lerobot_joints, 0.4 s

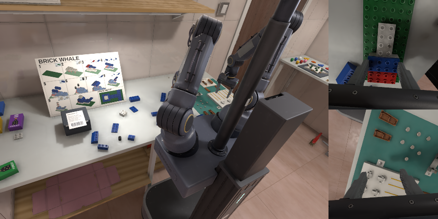R joints -12 11 -37 130 -21 34 57, 299 -328 922, 0 0 -100, 90 43 0, 66. L joints -61 56 -31 118 23 26 134, 326 -6 847, 0 0 -100, -90 -43 0, 57. Torso joints 538. Base. Camera -347 538 1551, 64 -44 -63, -47 -87 13
{"right_j1.pos": -11.6, "right_j2.pos": 11.4, "right_j3.pos": -37.2, "right_j4.pos": 130.2, "right_j5.pos": -21.0, "right_j6.pos": 33.7, "right_j7.pos": 56.6, "right_grip.pos": 60, "left_j1.pos": -61.3, "left_j2.pos": 55.9, "left_j3.pos": -30.9, "left_j4.pos": 117.8, "left_j5.pos": 22.7, "left_j6.pos": 26.0, "left_j7.pos": 133.6, "left_grip.pos": 51, "t1.pos": 538.1, "forward.pos": 0.0, "left.pos": 0.0, "turn_left.pos": 0.0}

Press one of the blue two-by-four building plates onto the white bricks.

{"right_j1.pos": -11.6, "right_j2.pos": 11.4, "right_j3.pos": -37.1, "right_j4.pos": 130.1, "right_j5.pos": -20.9, "right_j6.pos": 33.9, "right_j7.pos": 56.6, "right_grip.pos": 60, "left_j1.pos": -60.2, "left_j2.pos": 57.3, "left_j3.pos": -29.9, "left_j4.pos": 117.6, "left_j5.pos": 23.2, "left_j6.pos": 24.5, "left_j7.pos": 133.1, "left_grip.pos": 40, "t1.pos": 537.5, "forward.pos": 0.0, "left.pos": 0.0, "turn_left.pos": 0.0}
